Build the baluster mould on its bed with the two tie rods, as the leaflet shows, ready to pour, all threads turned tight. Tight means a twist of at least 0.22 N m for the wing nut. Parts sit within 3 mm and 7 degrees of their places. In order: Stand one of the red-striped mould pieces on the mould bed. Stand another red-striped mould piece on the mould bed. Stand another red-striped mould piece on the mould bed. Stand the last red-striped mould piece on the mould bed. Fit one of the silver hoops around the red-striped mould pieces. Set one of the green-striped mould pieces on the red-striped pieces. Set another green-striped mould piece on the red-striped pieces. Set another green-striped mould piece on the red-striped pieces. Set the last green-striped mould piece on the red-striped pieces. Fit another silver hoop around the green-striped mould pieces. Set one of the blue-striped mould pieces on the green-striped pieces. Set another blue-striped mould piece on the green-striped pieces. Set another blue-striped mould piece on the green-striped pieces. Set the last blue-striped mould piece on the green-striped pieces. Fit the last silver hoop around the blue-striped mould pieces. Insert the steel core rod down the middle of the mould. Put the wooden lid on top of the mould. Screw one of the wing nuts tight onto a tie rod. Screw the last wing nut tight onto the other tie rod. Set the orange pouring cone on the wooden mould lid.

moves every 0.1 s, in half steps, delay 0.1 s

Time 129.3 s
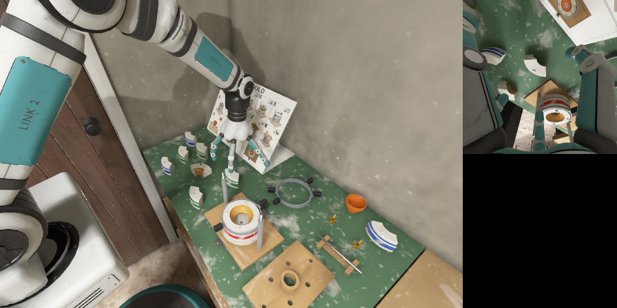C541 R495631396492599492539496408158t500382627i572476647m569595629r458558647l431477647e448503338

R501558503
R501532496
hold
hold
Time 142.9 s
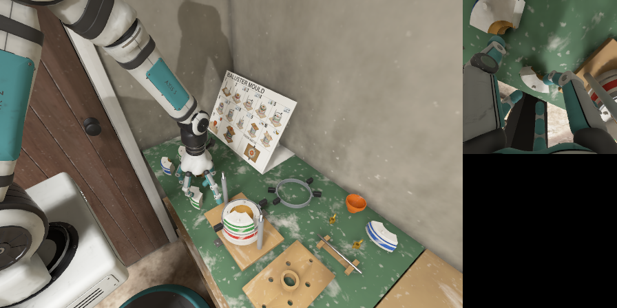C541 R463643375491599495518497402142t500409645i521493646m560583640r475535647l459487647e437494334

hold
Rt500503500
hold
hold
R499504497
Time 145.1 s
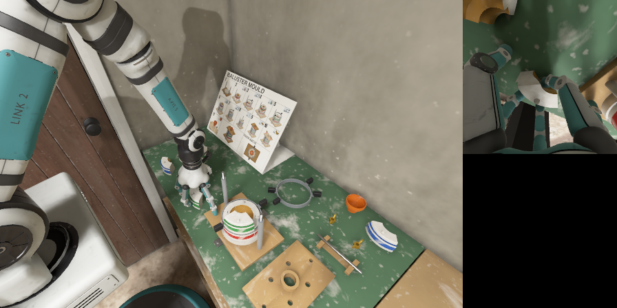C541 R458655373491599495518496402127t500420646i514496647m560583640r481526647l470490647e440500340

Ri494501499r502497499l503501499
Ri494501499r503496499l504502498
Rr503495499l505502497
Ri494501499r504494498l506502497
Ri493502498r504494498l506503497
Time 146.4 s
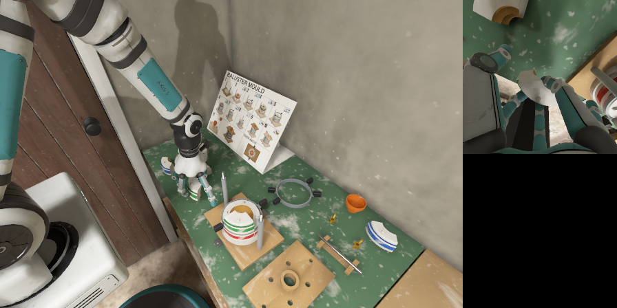C541 R459639373491599495517497402125t500420646i514495651m560583640r483523646l472492646e434491330

R551392452501534498500
R567398439499544497500
R575408430501550496500
R581428424501556496500
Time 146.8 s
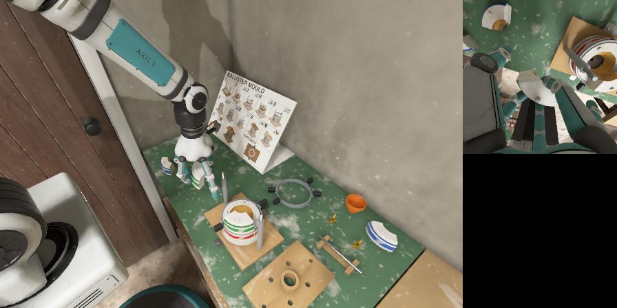C541 R468617364492600498495498400125t500420646i514495651m560583640r483523646l472492646e425482312

R581454424499556494500
R567500439498544496500
R547544457498532496500
R526576479498518499500
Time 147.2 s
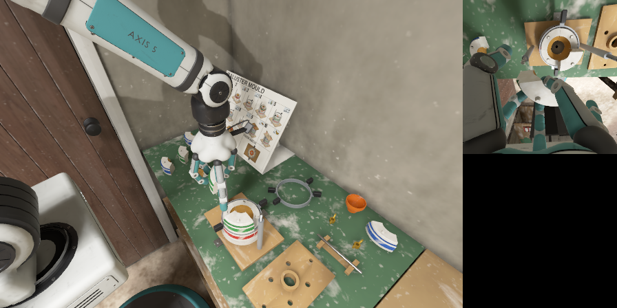C541 R484607349495600501458499409125t500420646i514495651m560583640r483523646l472492646e423480303

R510582492
R499560497
R499532497
R499512497
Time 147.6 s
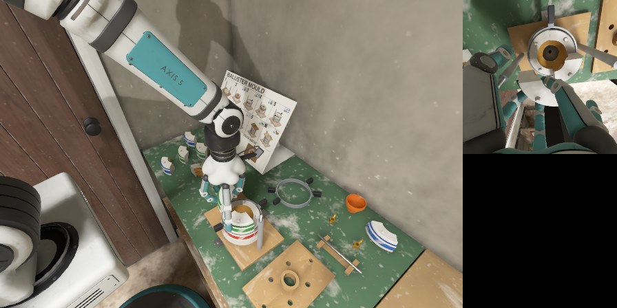C541 R488622347495600501451498413125t500420646i514495651m560583640r483523646l472492646e434484309

hold
R498498499
hold
hold
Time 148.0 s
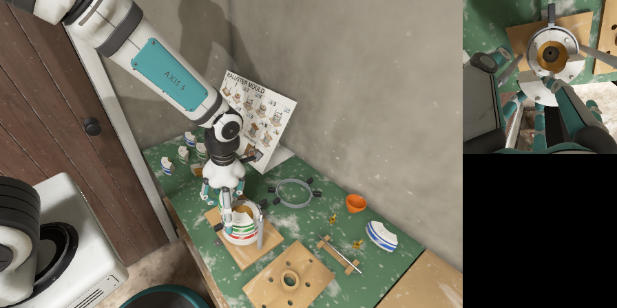C541 R488624347495600501451498413125t500420646i514495651m560583640r483523646l472492646e435484310

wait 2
R499502497501500496500
R499506497500498493500
R499514497499498494500
R498524499
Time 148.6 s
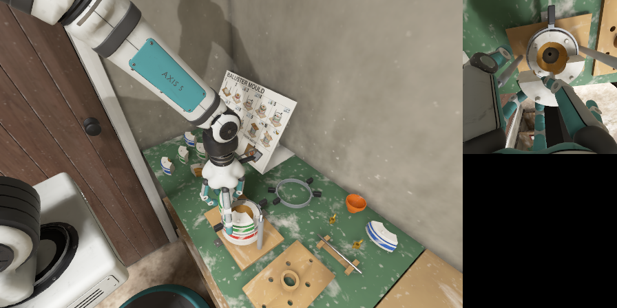C541 R488625347498600501452500412125t500420646i514495651m560583640r483523646l472492646e435484310

R499530497
R499532497
R499530497
R499524497
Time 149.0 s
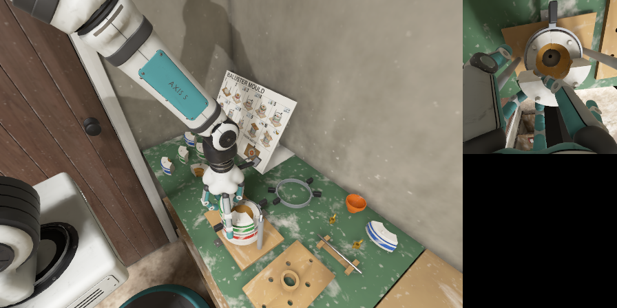C541 R488631347499600500452500412125t500420646i514495651m560583640r483523646l472492646e439486313

R502516497
R502512497
R502510497
R501506498
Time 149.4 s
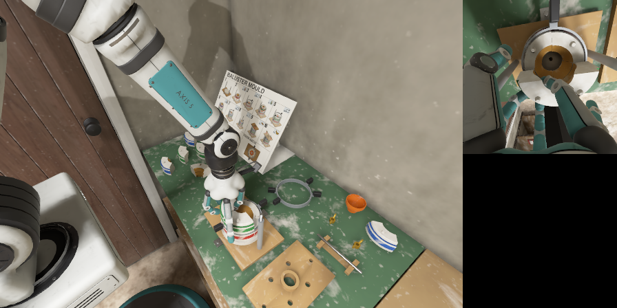C541 R488636346499600500452500412125t500420646i514495651m560583640r483523646l472492646e442488315

R501502498
hold
hold
hold
hold
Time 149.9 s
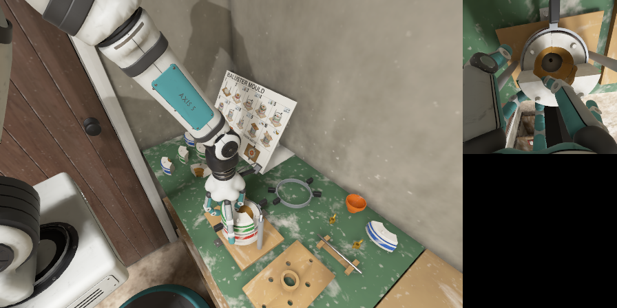C541 R489637346499600500452500412125t500420646i514495651m560583640r482523646l472492646e443489315

Ri505498501r497505499l495498499
hold
Ri506499500l495497499
Ri506499500r495507500l493497500
Ri506499500r495508501l491497501
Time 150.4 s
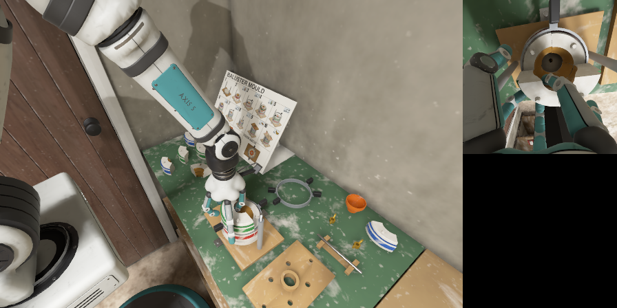C541 R489637346499600500452500412129t500420646i518494651m560583640r480528645l467490645e443489315

Ri505498500r496506501l492497502
Ri505498500r498503501l496498502
Ri503499499
Ri501500499
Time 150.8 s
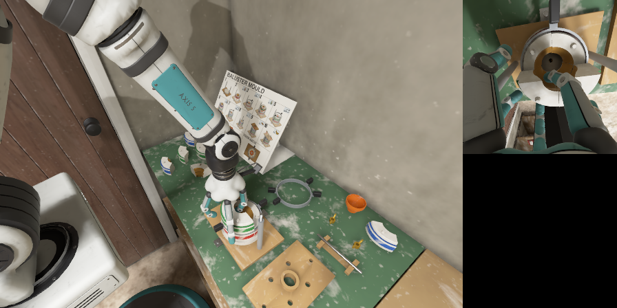C541 R489637346499600500452500412134t500420646i524492651m560583640r475534646l459487647e443489315

Ri499501498
Ri498501498
Ri498501498
R499498497i498501498
R502492497
R505482496i499500499
R512464496
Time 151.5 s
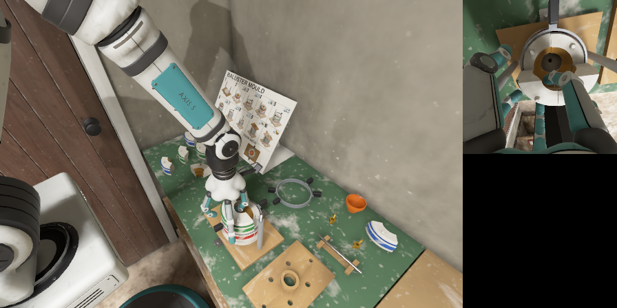C541 R489636346499600500452500412134t500420646i521493647m560583640r475535646l459487647e443489315

R518450495
R516454494
R509458497
R502438504
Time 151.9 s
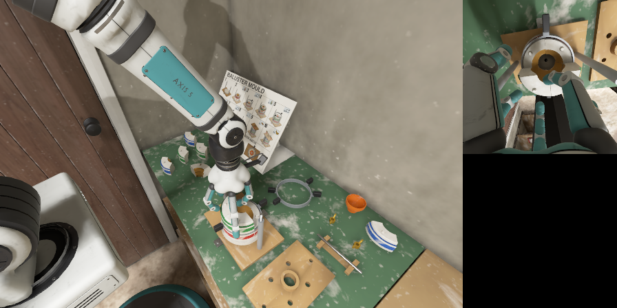C541 R492627346499600500452500412134t500420646i521493647m560583640r475535646l459486647e439486311

R496414514500498500500
R485416541500492500500
R476438573501486503500
R468466599499484504500
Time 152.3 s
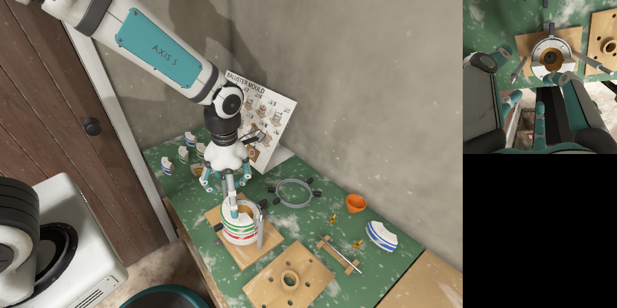C541 R490611352499600500456500410134t500420646i521493647m560583640r475535646l459486647e429482307

R464486613499482504500
R461498618502480504500
R461500618502480504500
R459500617502480504500
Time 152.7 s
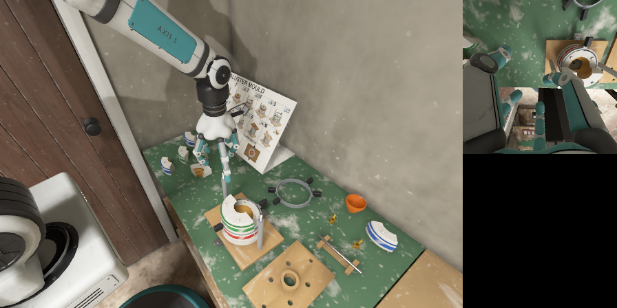C541 R482608376496600500469499405134t500420646i521493647m560583640r475535646l459486647e429484315

R461504618502480504500
R460518615501480506500
R462538612499480504500
R465560604501482503500
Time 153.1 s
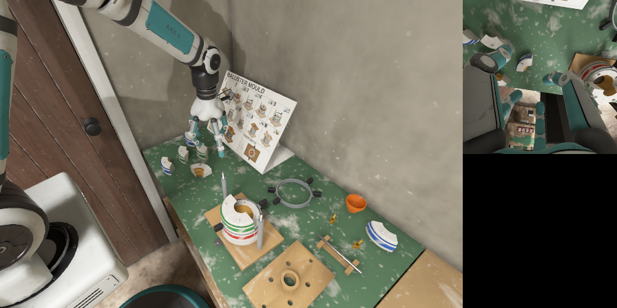C541 R474611402493600498483497401134t500420646i521493647m560583640r475535646l459486647e432490329

R467576598502484504500
R468586596502484504500
R469588594502484504500
R471584591502484501500
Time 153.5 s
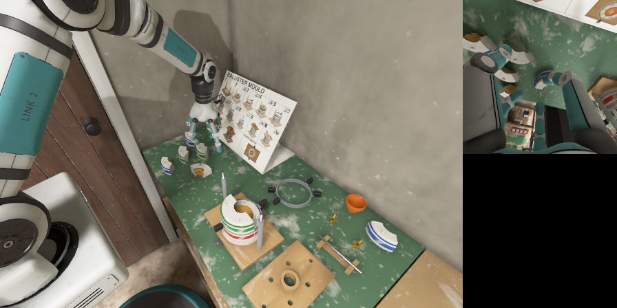C541 R466628424491600497496496400134t500420646i521493647m560583640r475535646l459486647e435504348

R473576581502486501500
R481554554502490501500
R491528528
R499508509503498499500
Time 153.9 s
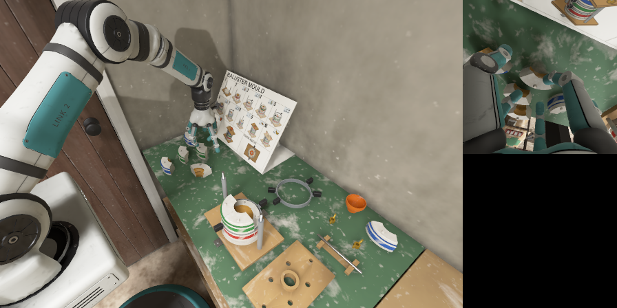C541 R461642439491599495505496400134t500420646i521493647m560583640r475535646l459486647e436521362

hold
R501498498502500501500
R501498498
hold
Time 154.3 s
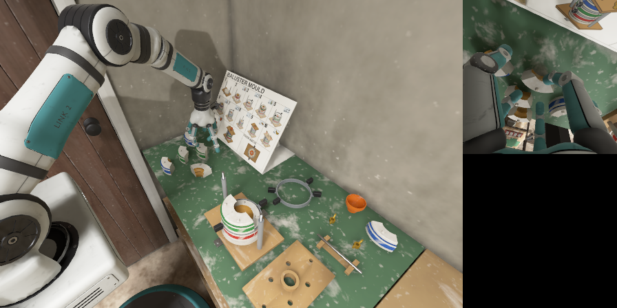C541 R461643440490599496505497400134t500420646i521493647m560583640r475535646l459486647e436523364

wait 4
R502496497
hold
hold
hold
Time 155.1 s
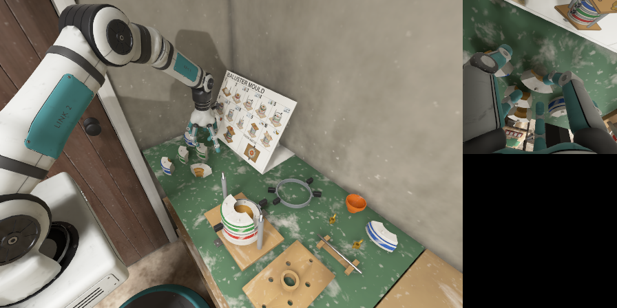C541 R461642440490599496505497400134t500420646i521493647m560583640r475535646l459486647e436523363

R497504498
R493510496
R487524494
R484536492
R482544491
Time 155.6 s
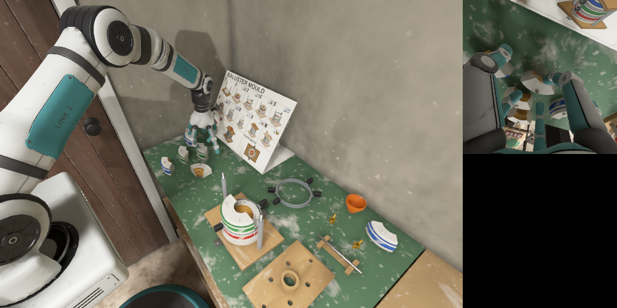C541 R460645440490599496505497400134t500420646i521493647m560583640r475535646l459486647e436524364

R484542492
R487530491
R492516495
hold
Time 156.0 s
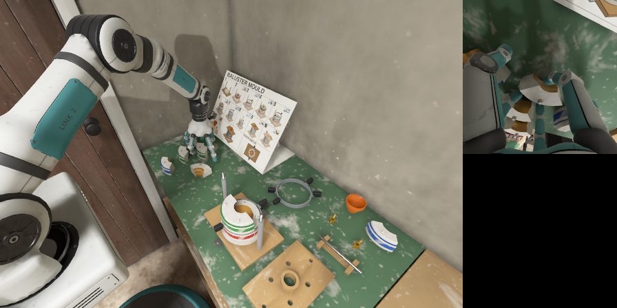C541 R457654438490599496505496400134t500420646i521493647m560583640r475535646l459486647e435527366

R499500497
hold
hold
Ri495502500r504495501l508503500
Rl507503500
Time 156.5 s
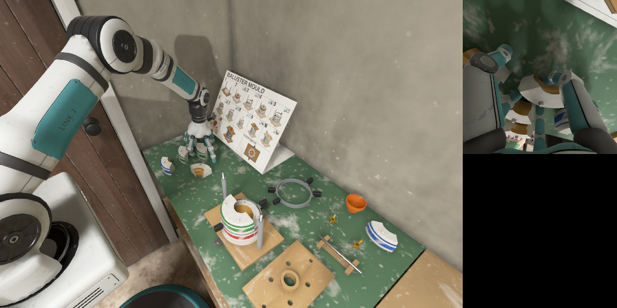C541 R456655438490599496505497400134t500420646i521493647m560583640r475534646l460487647e435528366

Ri495502500r504494501l507503500
Ri495502500r505493499l507502500
Ri495502500
Ri495502500
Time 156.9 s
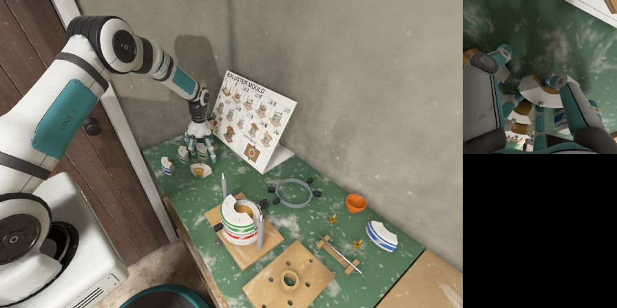C541 R456655438490599496505497400128t500420646i515495647m560583640r481527647l469490647e435528366

Ri495501499l502501499
Ri494501499r501498500l502501499
Rr501497500l503501498
Ri494501499r502496500l504501498
Rr503496499l505501498
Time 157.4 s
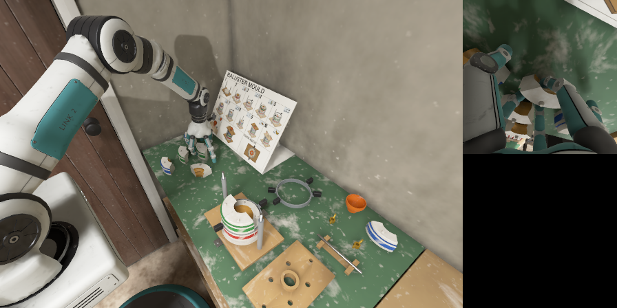C541 R456655438490599496505497400127t500420646i512496648m560583640r481525647l470490647e435528366

Ri493501498r505496498l506502498
R499496497i491502496r506496497
R502490494500496500500
R505478489500488500500
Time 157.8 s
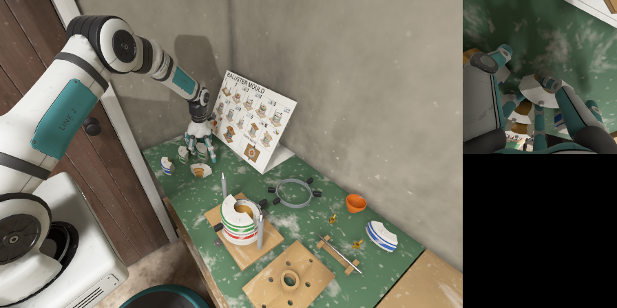C541 R456655438490599496505497400126t500420646i511496649m560583640r482525647l471491646e435528366

R513448477500470500500
R520420463503452499500
R526398450503436499500
R531390442500426500500
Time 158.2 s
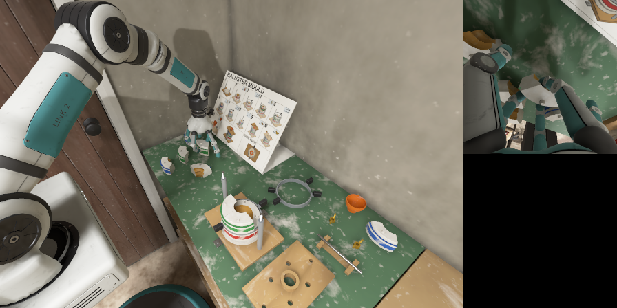C541 R459645434492600495526497403126t500420646i512495649m560583640r483525647l471491646e435520362

R532386440500420500500
R532388440500420500500
R532390440500420500500
R533398438500420500500
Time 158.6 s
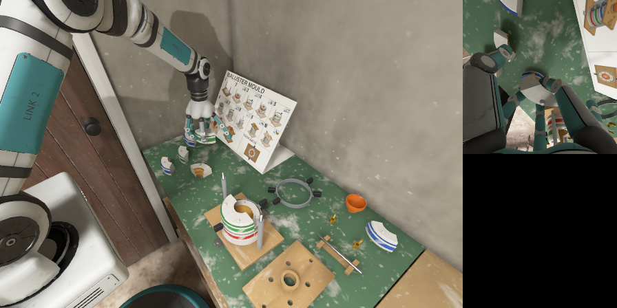C541 R466622422496600493574498433126t500420646i512495649m560583640r483525646l471491646e433503348

R533420438500420500500
R532448440500420500500
R532474440500420500500
R532490440500420500500
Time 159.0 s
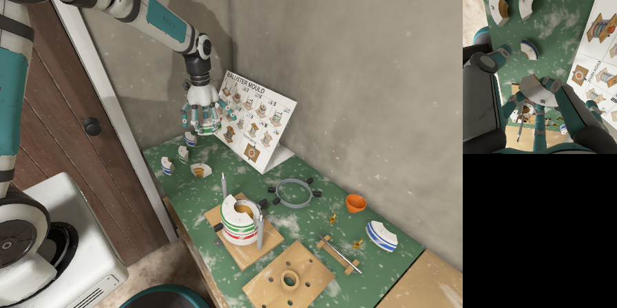C541 R473605409500600492599498485126t500420646i512495649m560583640r483525646l471491646e431493335

R532496437500422500500
R531498439500422500500
R532498437500420500500
R533498438500420500500
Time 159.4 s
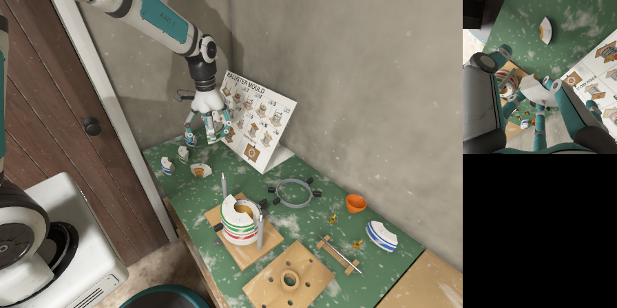C541 R480604397504600494590498543126t500420646i512495649m560583640r483525646l471491646e430488327

R532496440499420502500
R531498439499420502500
R532498440500420500500
R533498438500420500500
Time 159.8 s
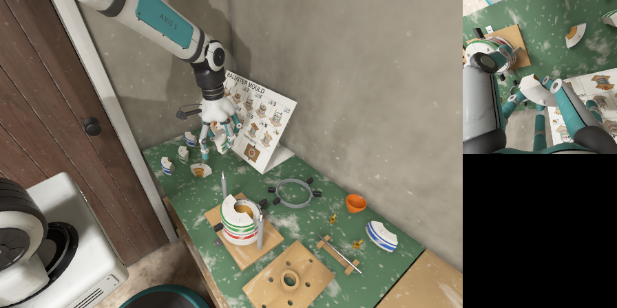C541 R487605384506600498551499586126t500420646i512495649m560583640r483525646l471491646e430485320

R533498438499420502500
R531498439499420502500
R531498439500420500500
R531498439498420499500
